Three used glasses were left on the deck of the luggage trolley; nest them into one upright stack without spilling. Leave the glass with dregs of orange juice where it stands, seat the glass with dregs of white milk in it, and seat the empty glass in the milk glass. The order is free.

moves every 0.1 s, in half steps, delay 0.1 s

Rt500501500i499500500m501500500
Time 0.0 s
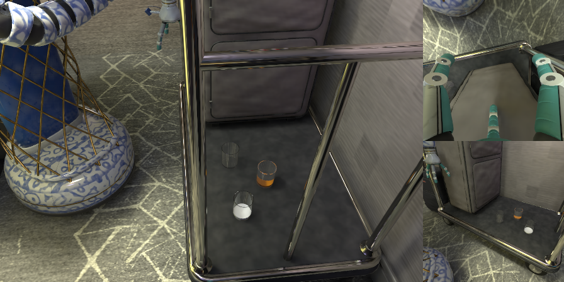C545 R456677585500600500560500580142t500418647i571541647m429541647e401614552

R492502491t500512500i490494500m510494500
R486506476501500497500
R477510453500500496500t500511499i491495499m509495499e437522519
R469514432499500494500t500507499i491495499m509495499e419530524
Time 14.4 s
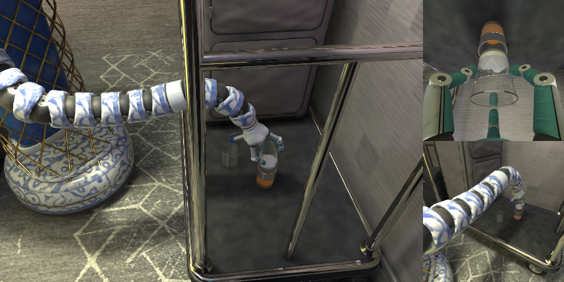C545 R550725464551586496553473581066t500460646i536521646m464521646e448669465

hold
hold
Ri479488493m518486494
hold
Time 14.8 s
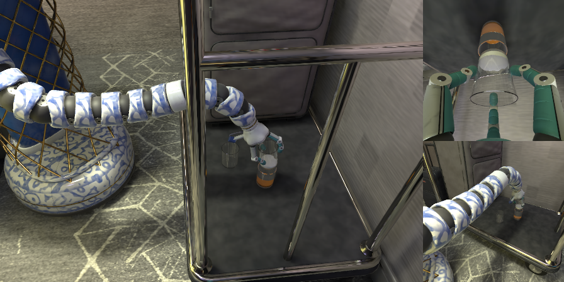C545 R550725464551586496553473581066t500460646i536521646m464521646e448669465

hold
R500508500
R501518497
R501524497
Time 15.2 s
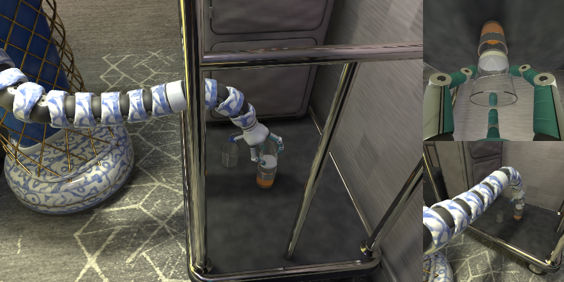C545 R550726463551586496553473581066t500459646i535520646m464520646e448669465

R498520501500498500500
R497516502i480487494m519488495
R494510501
R493506500
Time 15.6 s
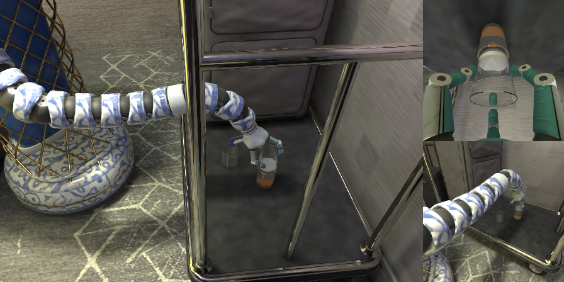C545 R550730463551586496552473581066t500459646i536520646m464520646e447671464

R491502501
R494500501500500504500
R498500504501500509500
R504500502501500513500
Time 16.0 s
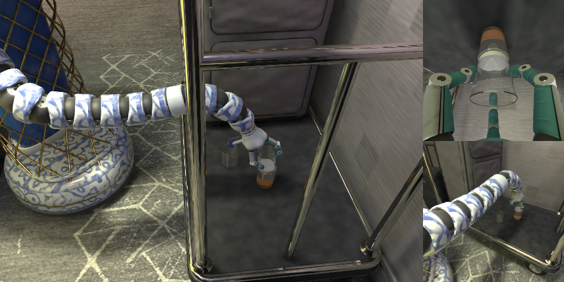C545 R549731463549587496552474581066t500459646i536520646m464520646e448671464

R507502500500500516500
R511504498500500516500
R511500496499500514500
R508500498502500511500
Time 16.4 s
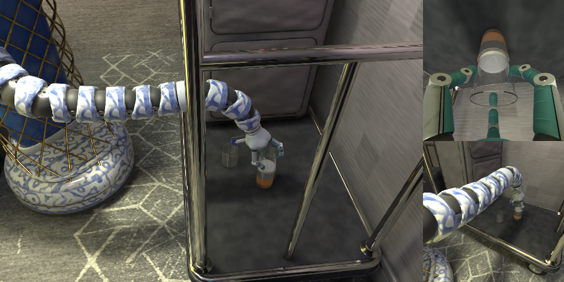C545 R550732464542591496554478581066t500459646i536520646m464520646e454663461

R506500499502500508500
hold
hold
R500500500
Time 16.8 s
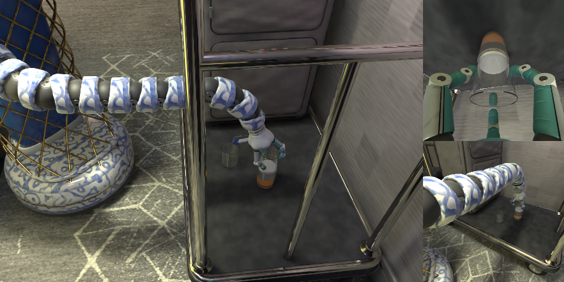C545 R551732463538593497555480581066t500459646i535520646m464520646e459655460

hold
hold
R500502500t500509498i490493498m510493498
Rt500499500i499500500m500500501
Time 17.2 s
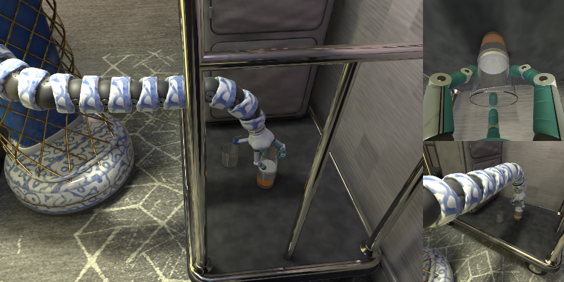C545 R551732463538593497555480581066t500459646i535520646m464520646e459655460

Rt500498500i502501500m498501500
Rt500496500i504502500m497502500
Rt500490500i509505500m491505500
Rt500486500i512507500m489507500
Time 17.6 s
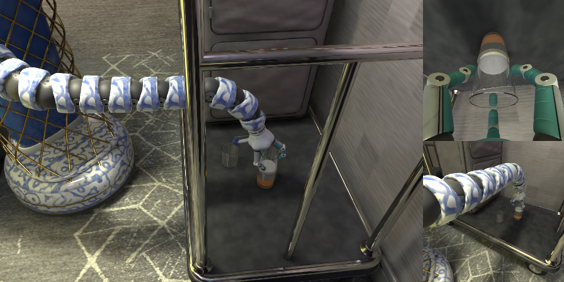C545 R551732463537593497555480581075t500454646i539523646m460522646e459655460

Rt500490500i509505500m492505500
Rt500496500i504502500
hold
hold
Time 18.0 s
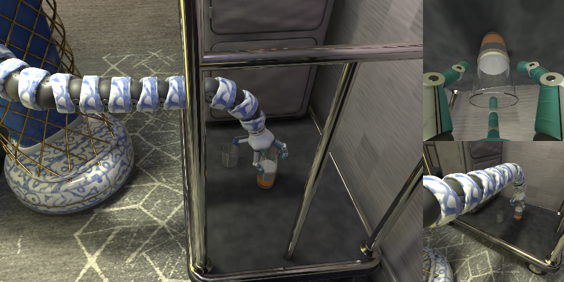C545 R551732463538593497555480581094t500445646i548527646m453527646e459655460

R498488501
R498474501
R498452501
R498432501
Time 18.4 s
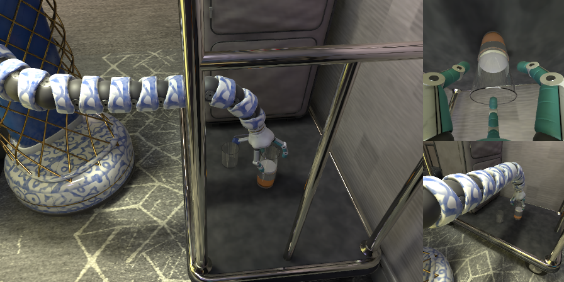C545 R551729463538593497555480581094t500445646i548527646m452527646e459654459

R487420510
R470416527
R451428538
R434454550500500500500
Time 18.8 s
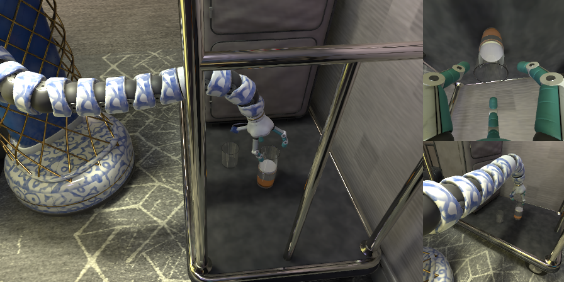C545 R547715466538592497555480581094t500445646i548527646m452527646e454652461

R429478553499500498500
R438492548
R450500541
R458500531500502500500
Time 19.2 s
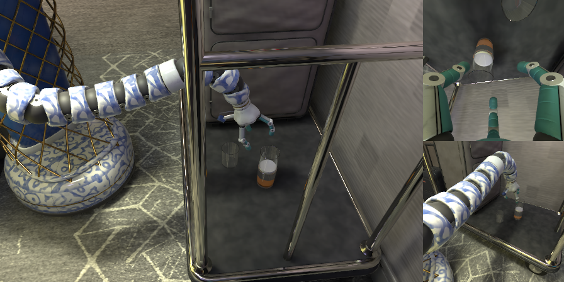C545 R537712474539592497555480581094t500445646i548527646m452527646e445656468

R462502529
R463500531502500499500e467524547
R464504530e467536566
R461514532e465546583
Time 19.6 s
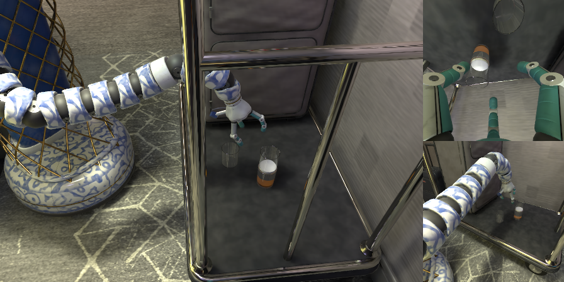C545 R531713479540592497555479581094t500445646i548527646m452527646e439659474

R462514529e466542585
R458520531e466536580
R460524530497500499500e465536579
R459540533e464550581
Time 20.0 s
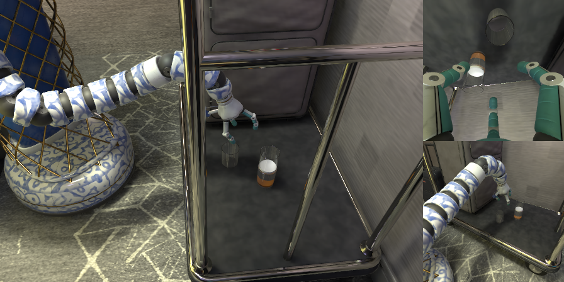C545 R523716485540592498555478581094t500445646i548527646m452527646e431668491

R462548529e470560575
R468552524499502498500e473560560
R480542517e484552540
R491528508e492540521
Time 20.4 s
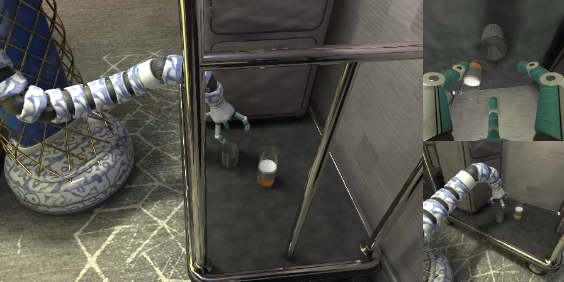C545 R518723488541591498555478581094t500445646i548527646m452527646e427675500

R494518506e501524509
R498508504e500514504
hold
hold
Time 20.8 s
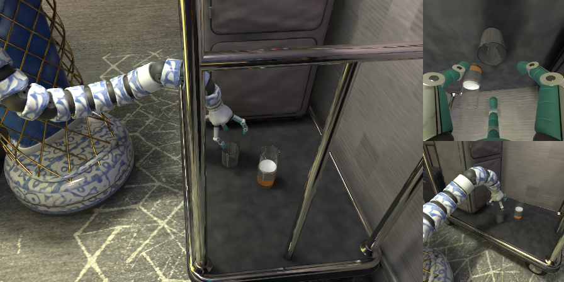C545 R517727489541591497555478581094t500445646i548527646m452527646e426681503

hold
hold
hold
hold
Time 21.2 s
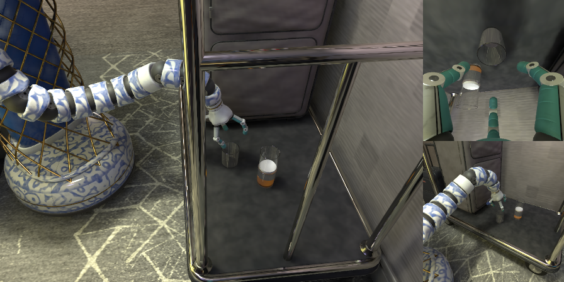C545 R517727489541591497555478581094t500445646i548527646m452527646e426681503

hold
hold
R499498498
hold
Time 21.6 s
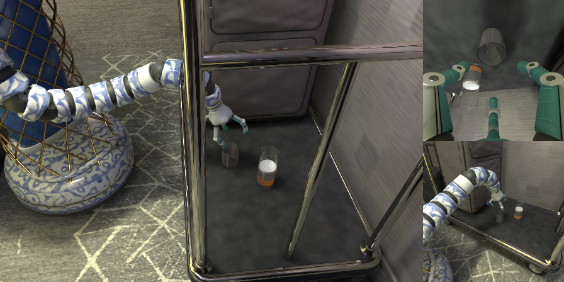C545 R517727489541591497555478581094t500445646i548527646m452527646e426681503

hold
hold
R497512499
R496528498
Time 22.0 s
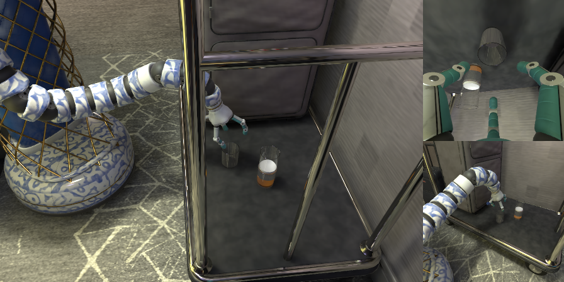C545 R517727489541591497555478581094t500445646i548527646m452527646e426681503

R496548498
R496562498
R497574499
R497580499
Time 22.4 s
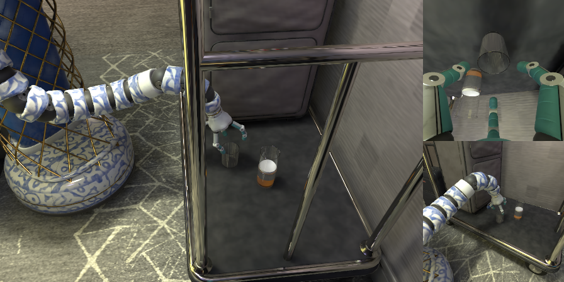C545 R516737488541591497555478580094t500445646i548527646m452527646e424687502

R498574501
R499562498
R497544499
R497530499500500500500
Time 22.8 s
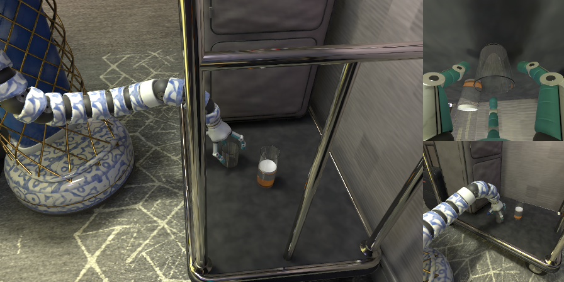C545 R516748488541591497555478581094t500445646i548527646m452527646e423692501

R498516501
R500508500
hold
hold
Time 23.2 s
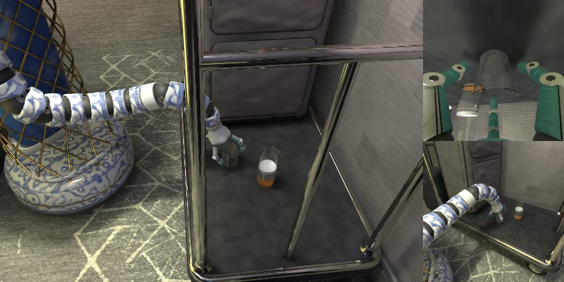C545 R516751488541591497555478581094t500445646i548527646m452527646e422695500

R501500502
hold
hold
hold
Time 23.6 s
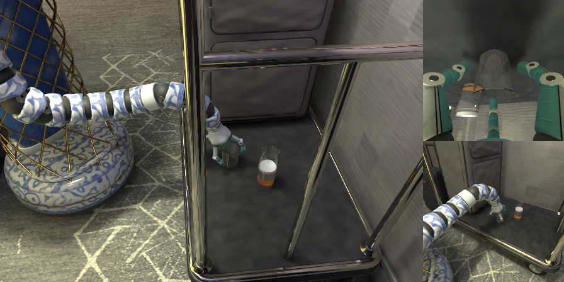C545 R516751488541591497555478581094t500445646i548527646m452527646e422695500

hold
hold
hold
R499498503
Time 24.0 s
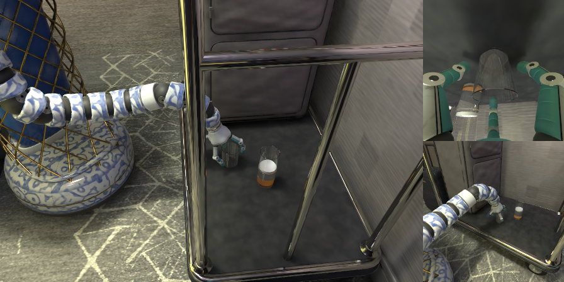C545 R516751488541591497555478581094t500445646i548527646m452527646e422695500

hold
hold
hold
Rt500506500i495497500m505498500
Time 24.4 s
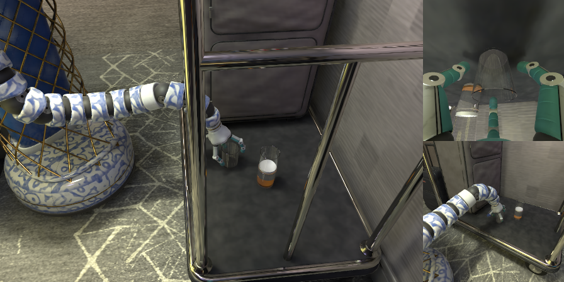C545 R516751489541591497555478581094t500445646i548527646m452527646e422695500

hold
Rm505497500
Rt500505500i495498500m504497500
Rt500505500i496498500m504497500
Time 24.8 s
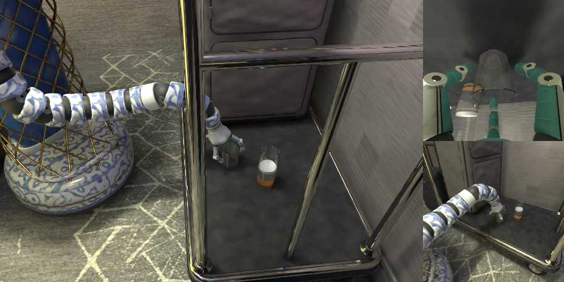C545 R516751489541591497555478581083t500451647i543525646m457525646e422695500

Rt500505500i496498500m504497500
Rt500505500i496497500m504498500
Rt500505500i496497500m504498500
Rt500505500i496497500m504498500
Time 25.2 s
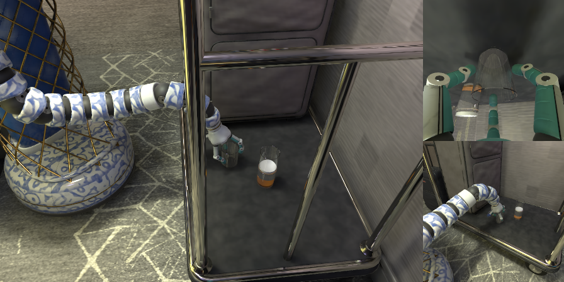C545 R516751489541591497555478581072t500457647i538522646m461522646e422695500

Rt500499500i499500500m501500500
Rt500506499i492496499m508495499
Rt500512497i484491496m516490496
Rt500518495i478487493m523487493
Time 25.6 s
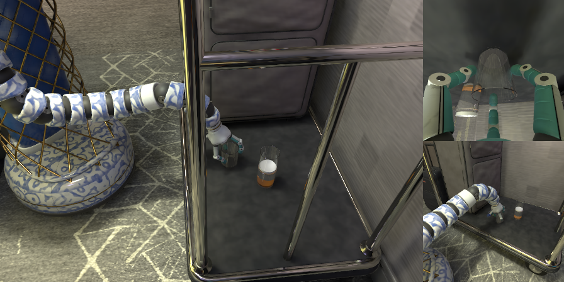C545 R516751489541591497555478581068t500459646i536521646m463521647e422695500

R500486500
R500470500m520488494
R500446500
R500428500
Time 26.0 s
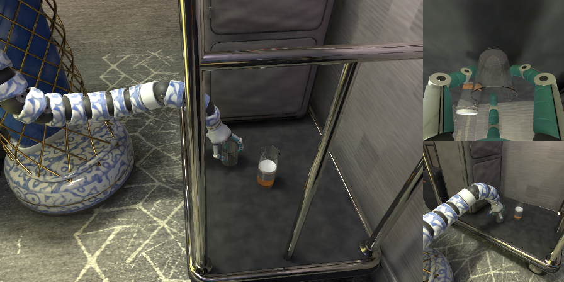C545 R516747489541591497555478581066t500459646i536521646m464521646e423693501

R501404497
R503388498
R509376495499500498500
R513374490498500497500
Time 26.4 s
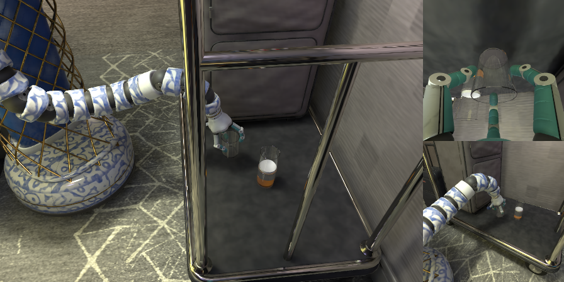C545 R517733488541591497555478581066t500459646i536521646m464521646e424686502

R520376483499500494500
R529380478499500494500
R544390468499500494500
R560406456499500491500
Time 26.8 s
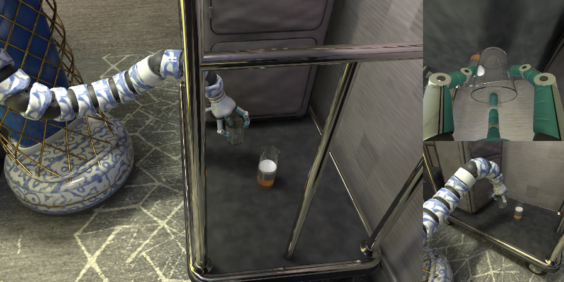C545 R522709485544590497554476581066t500459646i536521646m464521646e431672500

R577438441499500491500
R590466431499500491500
R590492429500500493500
R585498432500500493500
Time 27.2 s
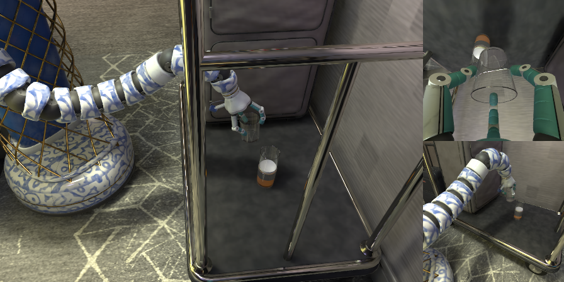C545 R537702474548588496553475581066t500459646i536521646m464521646e442664483

R569504443501498495500
R558500452500498493500
R541500467m518487495
R528500477
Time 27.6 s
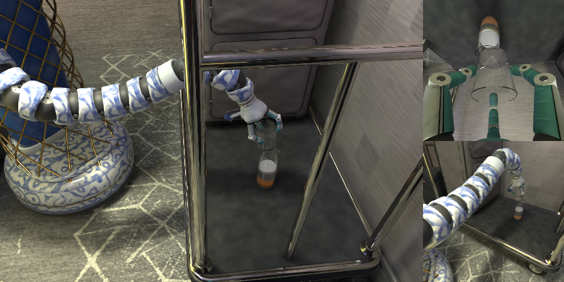C545 R547702466550587496552474581066t500459646i536521646m464521646e447660471

R515498486
R508500493
R503500498
hold
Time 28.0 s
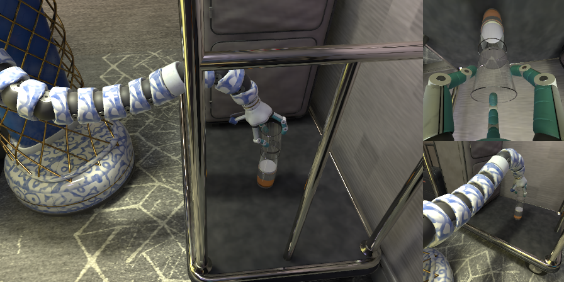C545 R550702464551586496552473581066t500459646i536521646m464520646e450658466

hold
hold
hold
R499508498500502500500
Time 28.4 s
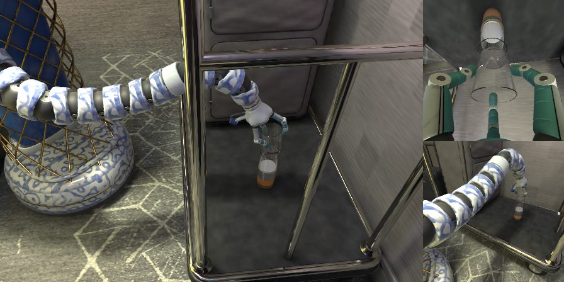C545 R550703463551586496552473581066t500459646i536521646m464520646e450659466

R499518498
R497524499
R496522500t500517496i480487494
R496516500
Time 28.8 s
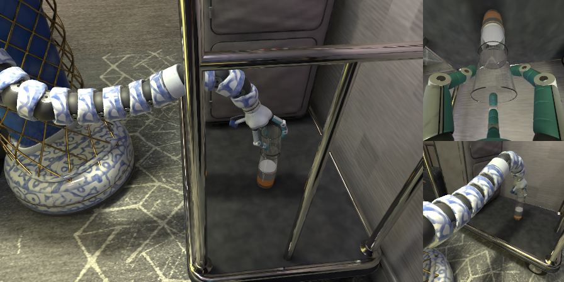C545 R550706463551586496552473581066t500459646i536521646m464520646e450660466

R496510500
R494504501
R492502502498500501500
R494500501500500504500
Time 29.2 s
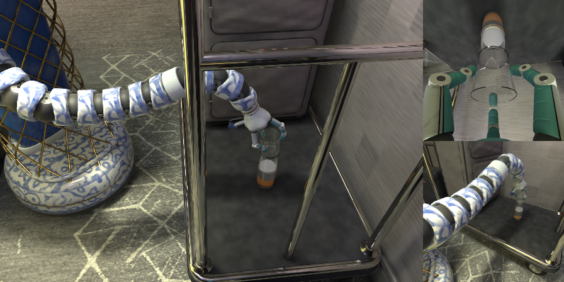C545 R549708463551586496552473581066t500459646i536520646m464520646e449663467

R498498501500500507500
R505498501500500512500
R510500501500500516500
R512500497500500516500
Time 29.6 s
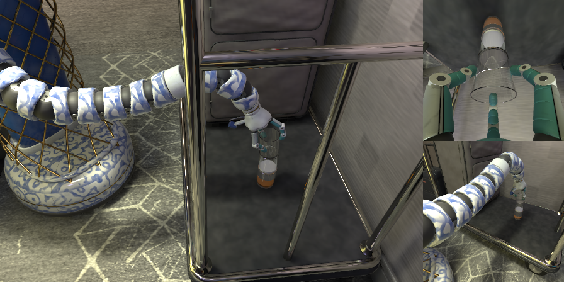C545 R549709464546589496554476581066t500459646i536520646m464520646e450660466

R512498497502500515500
R509500499502500511500
R506502499502500508500
hold
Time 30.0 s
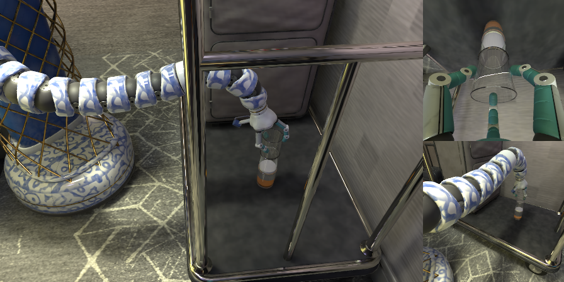C545 R551709463538592496556480581066t500459646i536520646m464520646e458648460

hold
hold
hold
R498502501t500509498i490493498m510494498
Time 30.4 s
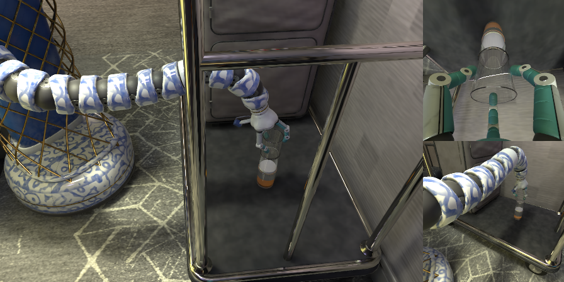C545 R551709463538593497556480581066t500459646i536520646m464520646e459647460

Rt500499500i500500501m501500500
Rt500498500i502501500m498501500
Rt500496500i503502500m496502500
Rt500490500i509505499m491505500
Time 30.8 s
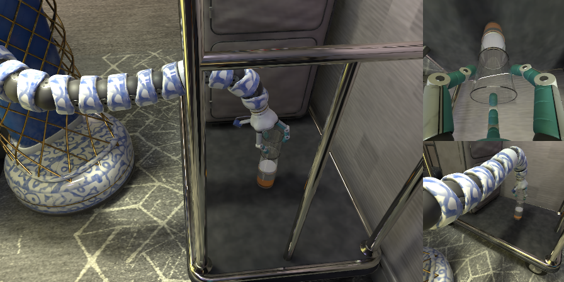C545 R551710463538593497556480581071t500456646i538522647m462521646e458647460

Rt500487500i512507500m490506500
Rt500491500i508505500
Rm496503500
hold
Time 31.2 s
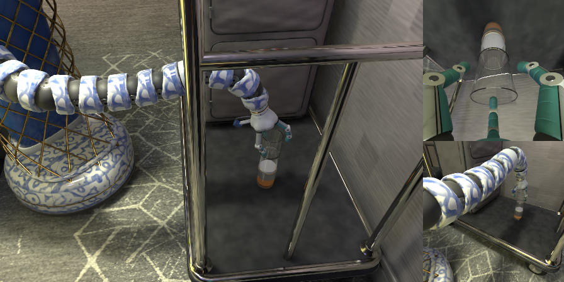C545 R551710463538593497556480581093t500445646i548527646m453527646e458647460

hold
R500488500
R500470500
R500446500
